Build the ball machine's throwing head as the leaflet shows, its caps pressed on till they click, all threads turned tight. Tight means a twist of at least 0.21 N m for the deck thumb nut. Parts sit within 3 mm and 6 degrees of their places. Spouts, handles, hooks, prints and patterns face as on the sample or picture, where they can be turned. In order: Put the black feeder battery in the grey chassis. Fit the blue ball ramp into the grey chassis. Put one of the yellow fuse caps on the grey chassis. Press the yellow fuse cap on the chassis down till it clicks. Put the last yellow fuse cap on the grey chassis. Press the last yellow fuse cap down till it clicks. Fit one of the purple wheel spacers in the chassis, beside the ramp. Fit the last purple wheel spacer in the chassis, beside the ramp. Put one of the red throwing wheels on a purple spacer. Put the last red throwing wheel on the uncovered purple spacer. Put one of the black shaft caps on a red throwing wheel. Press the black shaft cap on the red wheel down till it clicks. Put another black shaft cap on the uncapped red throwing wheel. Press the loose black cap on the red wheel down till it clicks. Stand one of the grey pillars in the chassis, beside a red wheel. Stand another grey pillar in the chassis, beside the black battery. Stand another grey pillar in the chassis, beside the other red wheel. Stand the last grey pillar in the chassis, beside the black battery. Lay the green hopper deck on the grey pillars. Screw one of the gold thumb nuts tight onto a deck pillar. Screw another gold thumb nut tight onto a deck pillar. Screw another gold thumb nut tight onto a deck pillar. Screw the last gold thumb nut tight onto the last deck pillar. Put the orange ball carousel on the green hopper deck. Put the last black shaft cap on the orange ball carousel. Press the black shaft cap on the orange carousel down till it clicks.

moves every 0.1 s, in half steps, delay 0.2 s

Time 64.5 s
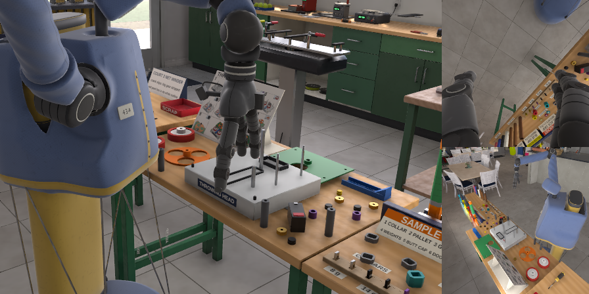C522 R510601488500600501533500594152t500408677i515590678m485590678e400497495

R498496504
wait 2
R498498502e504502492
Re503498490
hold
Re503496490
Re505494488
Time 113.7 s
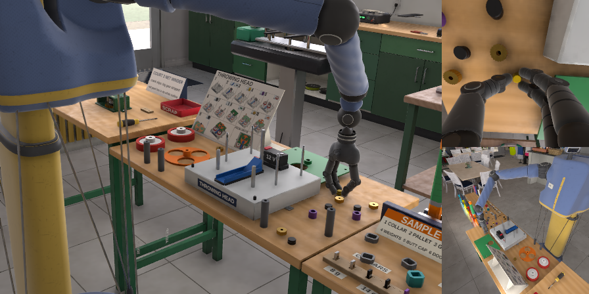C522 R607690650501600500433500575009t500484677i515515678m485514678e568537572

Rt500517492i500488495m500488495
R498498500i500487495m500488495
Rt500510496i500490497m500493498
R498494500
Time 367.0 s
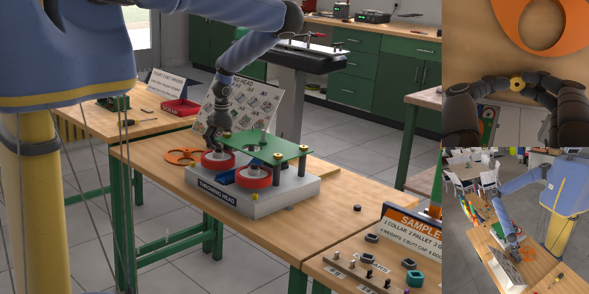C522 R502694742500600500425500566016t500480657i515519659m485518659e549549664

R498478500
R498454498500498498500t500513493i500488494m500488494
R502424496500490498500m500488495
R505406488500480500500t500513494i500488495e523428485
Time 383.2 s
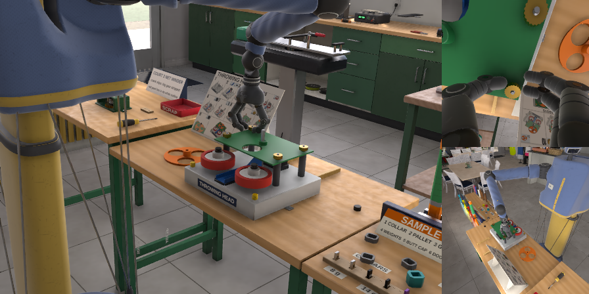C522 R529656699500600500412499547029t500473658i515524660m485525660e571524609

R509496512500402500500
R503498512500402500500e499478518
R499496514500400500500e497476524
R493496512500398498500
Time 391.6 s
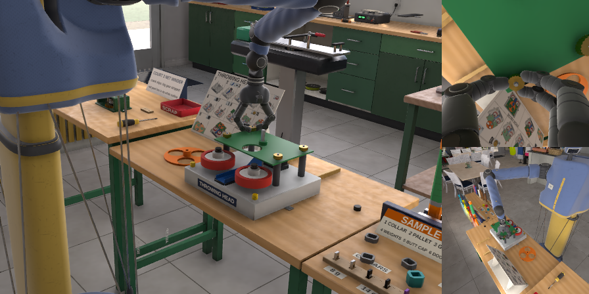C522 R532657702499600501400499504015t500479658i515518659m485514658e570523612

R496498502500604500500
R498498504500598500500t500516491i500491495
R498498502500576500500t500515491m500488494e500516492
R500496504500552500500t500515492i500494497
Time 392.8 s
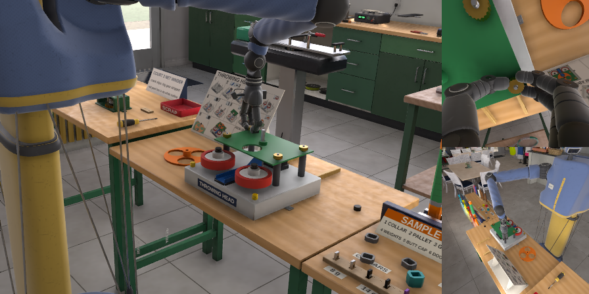C522 R530657701500600501476499597013t500479658i515510658m485520660e570532608

Rt500512494
R506496506498512500500
R506496506498526500500
R506496504498554500500e500506498
R504496502498580500500
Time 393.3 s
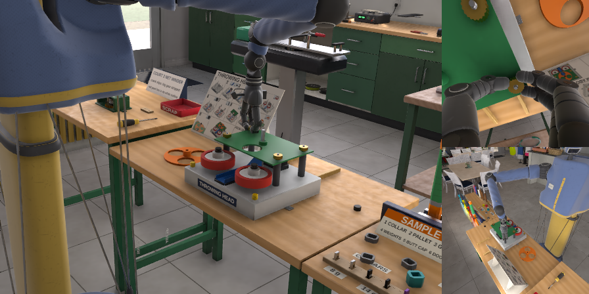C522 R531657701500600500484500599015t500479658i515513659m485519660e570533608

R504496502500594500500i500497498m500486493
R504498502500598500500e499518486
R504498500500600500500
R502498500498596500500
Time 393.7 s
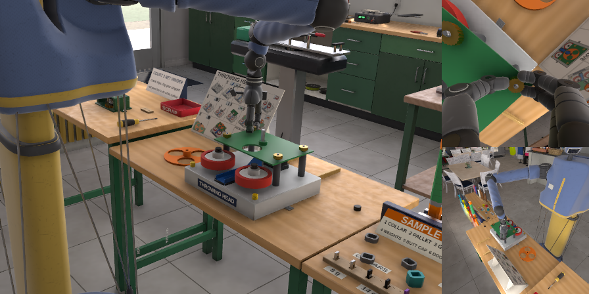C522 R531657701500600500535500594015t500479658i515514659m485518660e570536607

R504498498498564500500t500514493i500496499m500485493
R504496496500528500500
hold
hold
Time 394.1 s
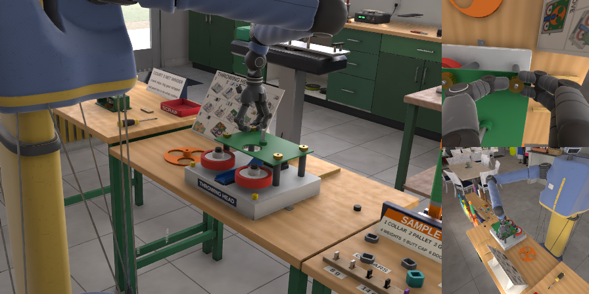C522 R531657702500600499578501562015t500479658i515514659m485518660e569539607

R500498500t500511494i500497498m500488494e502484504
R498496502t500504498i500499499m500495498e503476510
Rt500499500i500501500m500501500e502476508
R498494500t500498500i500502500m500501500e502478504
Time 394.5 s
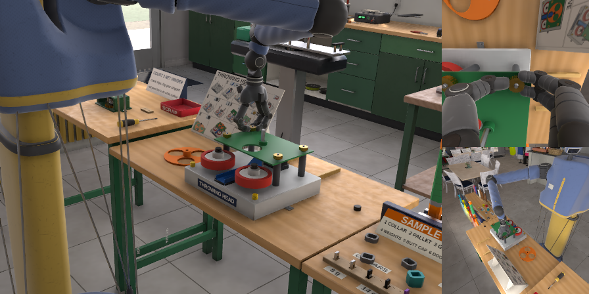C522 R531657702500600500579500561015t500479658i515514659m485519660e570536608

R498480500t500497500i500504501m500502500e502480500
R498464500t500496500i500504500m500503500e504474494
R498450500t500489501i500515500m500511499e504466494
R496446500t500486505i500522506m500518507e504452498
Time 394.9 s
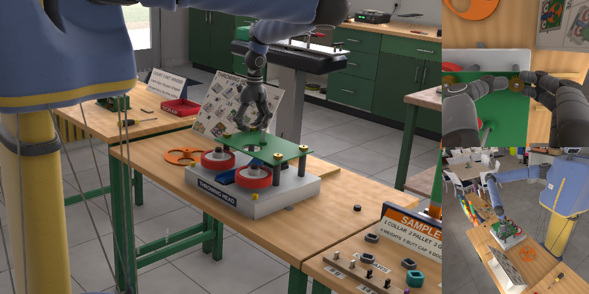C522 R531653702500600500579500561022t500475658i515518660m485522660e570531608

R496454502t500483514i500522516m500522517e502454504
R496468502t500476516i500526516m500526516e504460506
Rt500476512i500519510m500518509e500476504
Rt500484505i500516504m500514503
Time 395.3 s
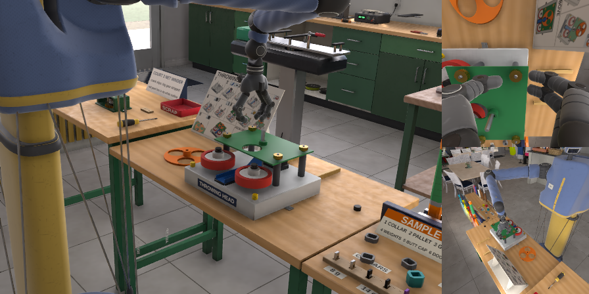C522 R531645702500600500579500561069t500454671i515545674m485547675e571522609

R498496500
hold
hold
hold
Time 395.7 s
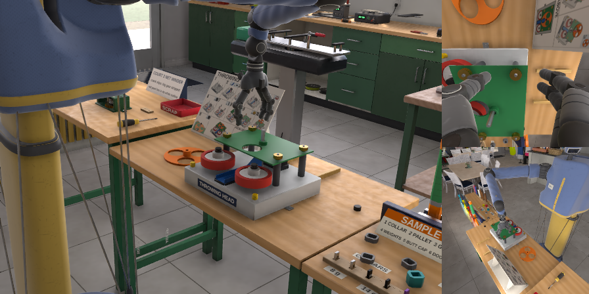C522 R531644702500600500579500561099t500438677i515559678m485560678e571520609

Rt500498500i500502500m500502500
Rt500490502i500509501m500509501
Rt500483503i500519502m500519502
Rt500475500i500521501m500520501
R498498500t500483500i500520499m500520499
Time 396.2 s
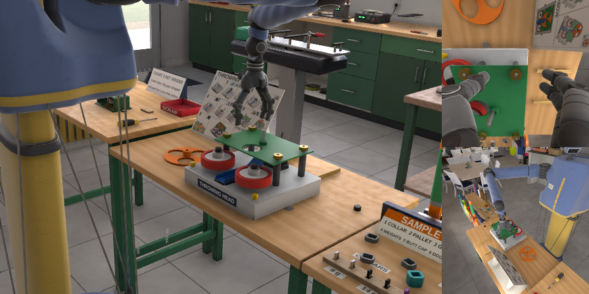C522 R531644702500600500579500561127t500425679i515574680m485575680e571520609

Rt500490499i500512498m500512498
Rt500493498
Rt500496498
Rt500498499
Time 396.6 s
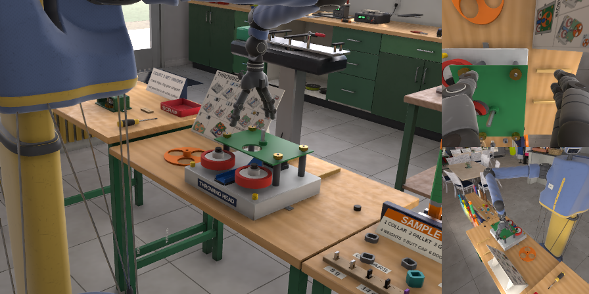C522 R531644702500600500579500561152t500409677i515589678m485590678e571520609

R490494503500498500500t500508500i500492500m500492500
R476490507500492500500t500512500i500488500m500488500
R455494517500484500500t500511500i500489500m500489500e496494532
R431504526500474500500t500509499i500489499m500490499
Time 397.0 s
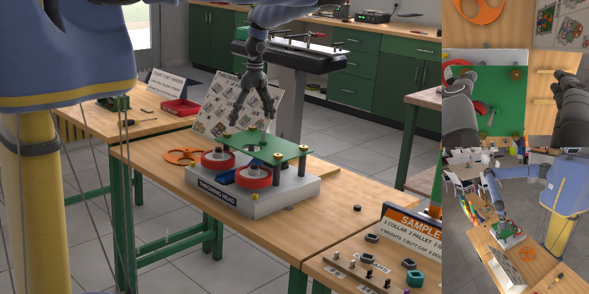C522 R528643703500600500577500564140t500418677i515580678m485580679e571520610

R412516531500468500500t500507500i500489500m500489500
R402528532500464500500t500506500i500489500m500489500
R402526534500462500500t500506500i500488500m500488500
R404528536500462500500t500507500i500488500m500489500e475524588
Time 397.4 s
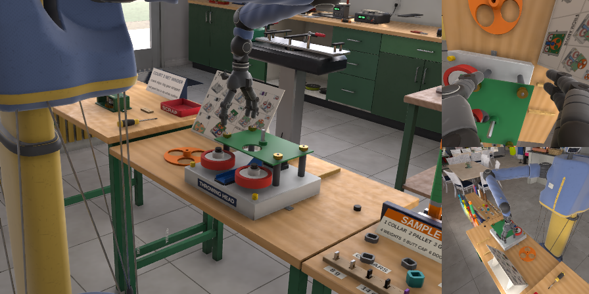C522 R513647708500600500562501578120t500426677i515568678m485569678e568522625

R402530534500462500500t500508500i500488500m500489500
R400530534500464500500t500508500i500488500m500488500
R402534534502464500500t500509500i500488500m500488500
R404542534502464500500t500509500i500488500m500488500e461538582
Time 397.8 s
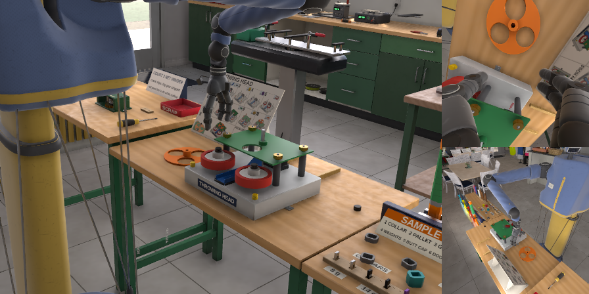C522 R493653715500600499539501592097t500435677i515554678m485555678e562528644

R410554531500466500500t500509500i500488500m500488500
R419566527500470500500t500509500i500495500m500489500
R437574520500476500500t500509500i500495500m500495500
R461574512502484500500t500511500i500496500m500496500e472556528
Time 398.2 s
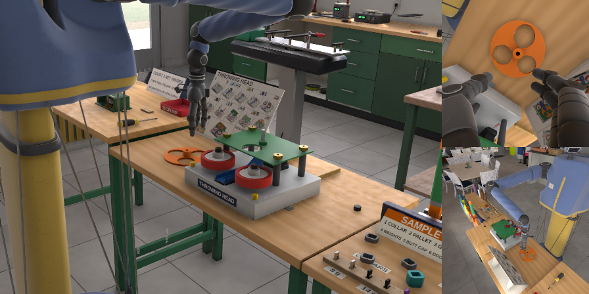C522 R474665722500600499515501599073t500446677i515541678m485541678e553537662

R480560507t500512500e484544509
R490544501t500502499m500496499e494530498
R496524500t500511498i500490498m500490498e498520494
R498508500500500500500t500503500i500498500m500499500
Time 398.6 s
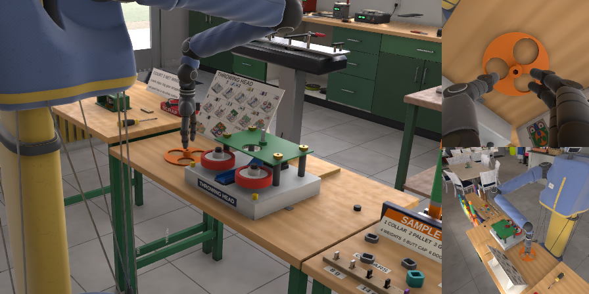C522 R469678724500600500508500600057t500457677i515538678m485537678e548547666

Rt500511498i500494498m500495499
Rt500500501i500505501m500505501
hold
R498504500t500503501i500498501m500498501
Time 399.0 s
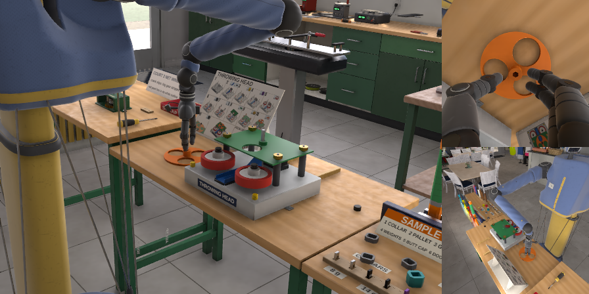C522 R469679724500600500508500600045t500465676i515532677m485532677e548548666

R498518496
R498528496t500505500
R498532498t500503499m500498499
R498524500t500508498i500495499m500494499
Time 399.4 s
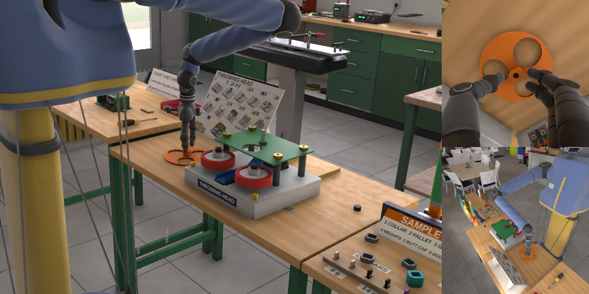C522 R469683723500600500508500600041t500468677i515531678m485531678e548550666

R498512500t500501500i500499500m500499500
R498504500502500500500t500498501
hold
hold
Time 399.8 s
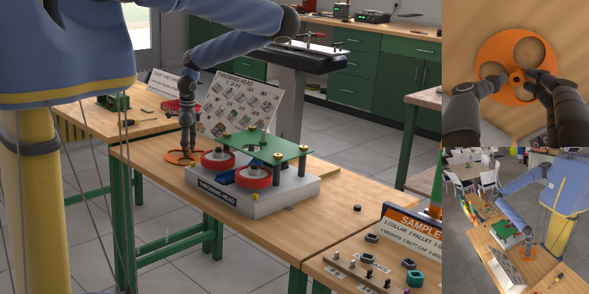C522 R469687723500600500508500600037t500470676i515529678m485529678e547553665

Rm500501500
Ri500501500
Rt500509500i500492500m500492500
Rt500503499i500498500m500498500
Rt500513496i500490498m500490498
Rt500505500i500495500m500495500
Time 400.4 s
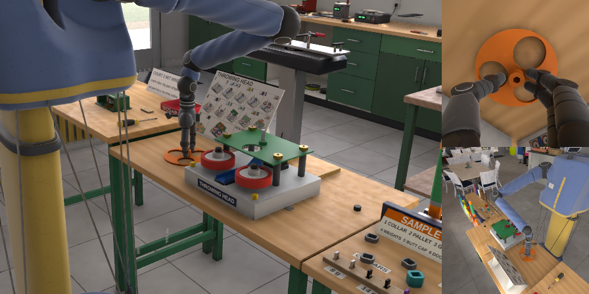C522 R469687723500600500508500600032t500472677i515526678m485526678e547553665

Rt500502501
Rt500504499i500496499m500496499
Rt500516493i500487495m500488495
Rt500525488i500481492m500481492
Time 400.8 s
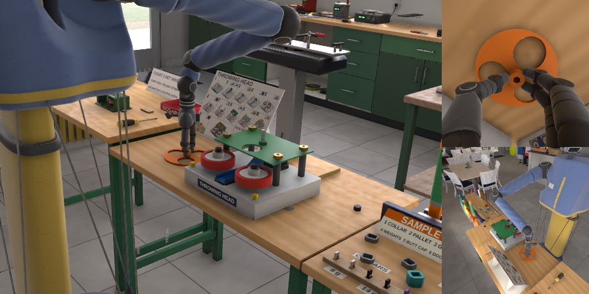C522 R469686723500600501508499600024t500476676i515523678m485523678e547553665

Rt500522490i500483493m500483493
Rt500524489i500481493m500481493
Rt500525489i500480493
Rm500480493
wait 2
R498478500
R498454500t500523490i500481493m500482493e508468504
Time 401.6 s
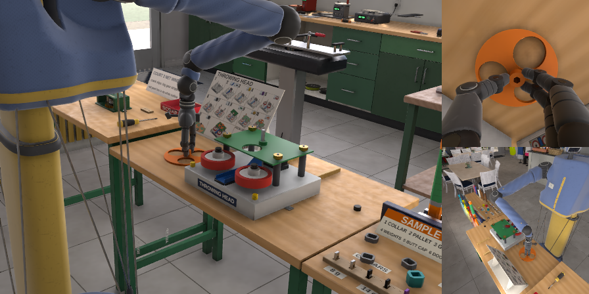C522 R469687723500600501508499600020t500479675i515521677m485521677e547554664

R500424500e514444503
R502404498498502500500e518434499
R508390494498504500500e523426489
R511392487498506500500e525428481
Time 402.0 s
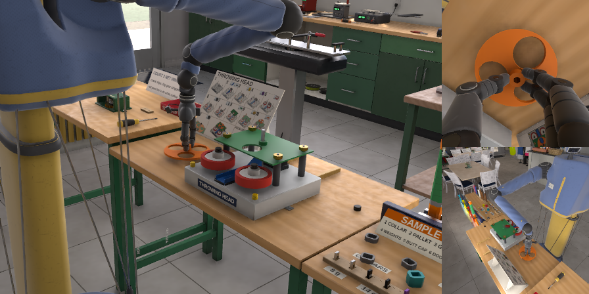C522 R470676723500600501508499600020t500479675i515522677m485521677e550543665

R519392481500508500500e528422470
R529398474500510500500t500522491m500482494
R540406466498514500500
R552414457498518500500e536430430
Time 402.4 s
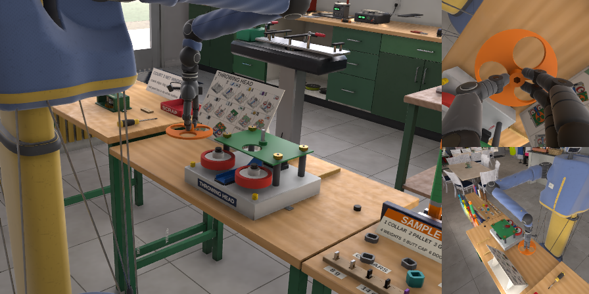C522 R473654720500600501513499599020t500479675i515522677m485521677e556528659

R563430448498522500500
R571448442498526500500t500521491i500482494m500483494e533416414
R576466435498528500500i500483494e532432402
R580472435500528500500m500484494e531458386
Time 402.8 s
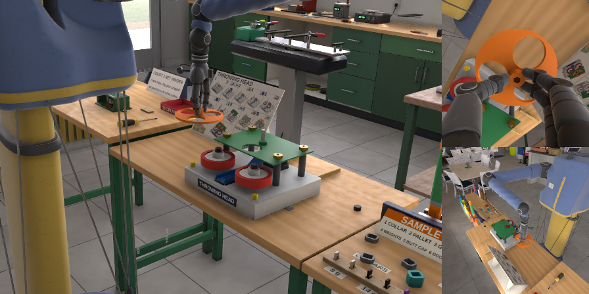C522 R485638710500600501526499596020t500478675i515521677m485521678e563513643

R580480431498530500500t500520492e533484374
R582478431498530500500e527482372
R580480431498530500500e519490375
R580480433500528500500e513486373
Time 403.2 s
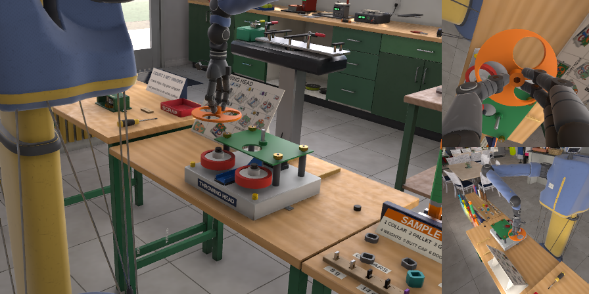C522 R504632694500600500548500587021t500478675i515522678m485521678e569506618

R580480433500528498500
R580480433498530498500
R580486433498530500500
R578490435500528500500e491500384
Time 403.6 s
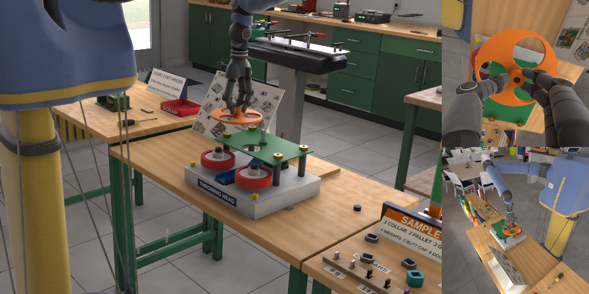C522 R520629681500600500564500577021t500478675i515522678m485521678e571504593

R567500442500524498500e490502404
R553510453498520498500t500519492i500484494m500485494e492506430
R531518474498512498500
R510522491
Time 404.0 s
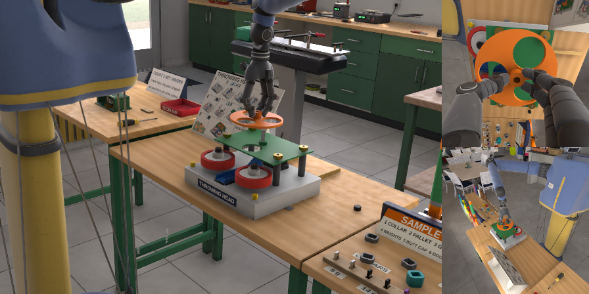C522 R535629669499600500577500564021t500478675i515522678m485521678e569504573

R500514500t500520492
hold
hold
hold
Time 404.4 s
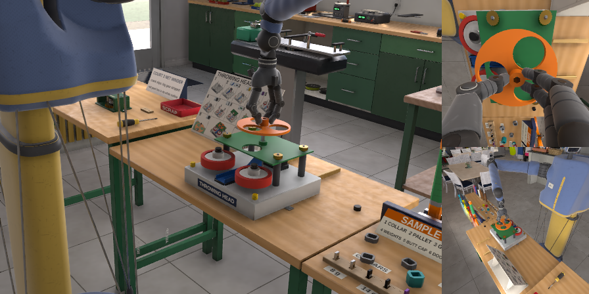C522 R539633666500600500579500561021t500478675i515522678m485521678e569506572

R496496500
hold
R496496502
hold
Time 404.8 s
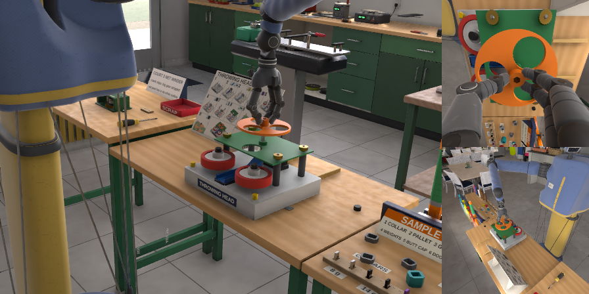C522 R539633666500600500579500561021t500478675i515522678m485521677e569506572

R496496502
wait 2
R496496500
R496498498502502498500
R496500496504502496500
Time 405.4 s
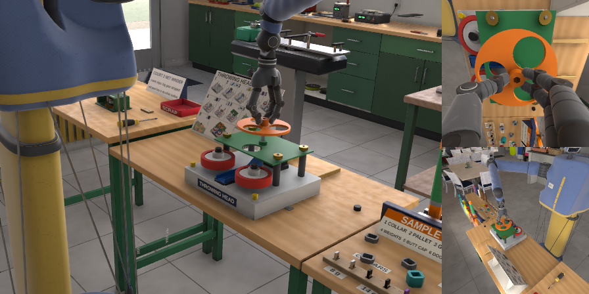C522 R538633666500600500579500561021t500478675i515522678m485521678e569506572

R496504496
R496506498
R496508500
R496508500
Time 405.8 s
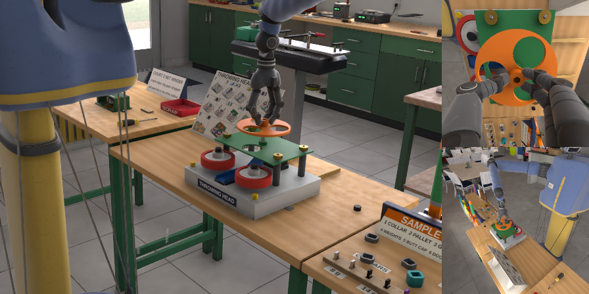C522 R538634666502600501580498560021t500478675i515522678m485521678e569507571

R496508500
R496506500
R498502500
hold
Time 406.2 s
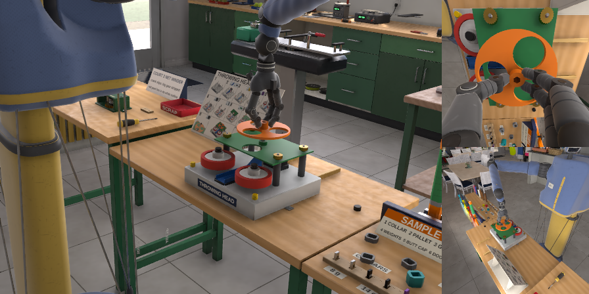C522 R538636666502600501580498560021t500478675i515522678m485521677e569509571

hold
hold
R496508500
R496520500
R496530500
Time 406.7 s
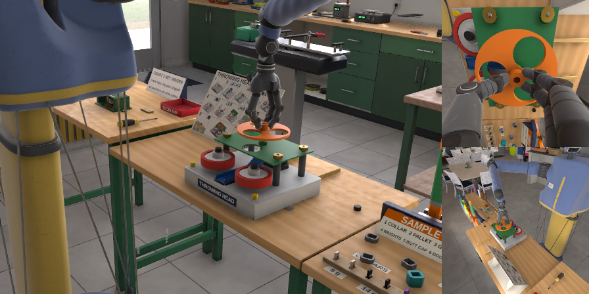C522 R538637666502600501580498560021t500478675i515522678m485521677e569509571

R498532500e504520506
R496528500e500516506
R496516502e500512500
Re500508496
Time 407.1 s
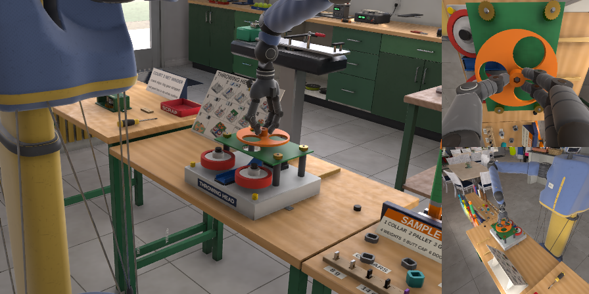C522 R538644665502600501580498560021t500478675i515522678m485521677e570513573

R498500500
hold
hold
R496498500t500515494i500487496m500488496
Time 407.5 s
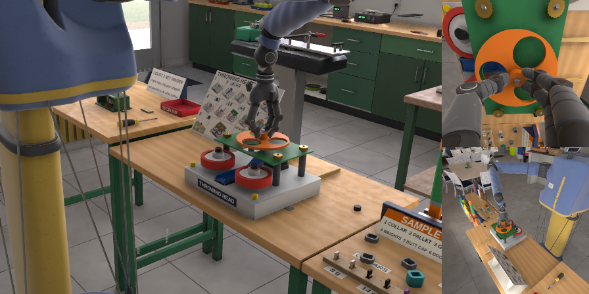C522 R538645666502600501580498560020t500478675i515522677m485521677e570513573

R496496502t500505498i500496499m500496499
Rt500499500i500501500m500501500
R496492500t500498500i500502500m500502500
R498476500t500497500i500503500m500503500
R504458498500498500500t500496500i500504500m500504500
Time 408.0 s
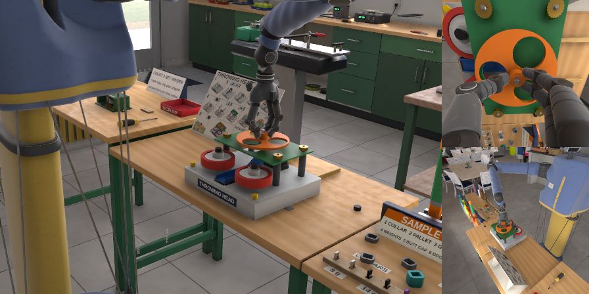C522 R538645666502600501580498560024t500477676i515523678m485523678e570513573

R529450482500488500500t500490500i500509500m500509500
R558456465498476500500t500492501e486470437
R581474453498468500500e484478425
R591494449498464498500e482494431
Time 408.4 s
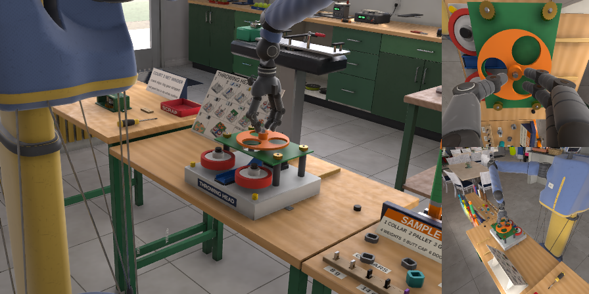C522 R542637663501600501576498565037t500469676i515529678m485529678e568508565

R595508448500462498500t500499500e482500435
R595514448498462500500
R595512446498462498500
R591520445498462498500
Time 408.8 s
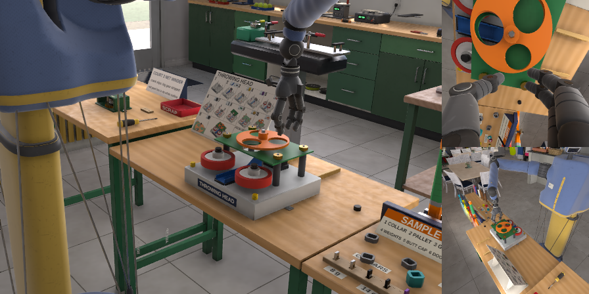C522 R562637653501600501557498582044t500466676i515533678m485533678e564507552

R595516446500462498500e486506463
R597516446500460498500e491498477
R595518446500460498500
R593520447498462498500e495518482
